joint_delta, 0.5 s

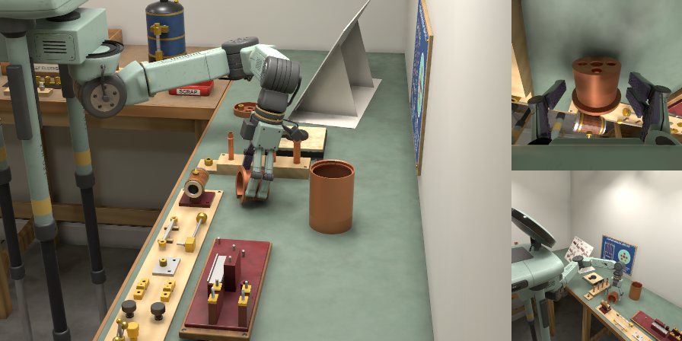R joints -32 96 78 104 66 98 -98, 618 -194 45, -25 -10 -96, 37 -93 0, 99. Torso joints 611. Camera 852 -1664 783, -13 89 -43, 99 14 -1

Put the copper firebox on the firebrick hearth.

R528415530296324578616500 T502
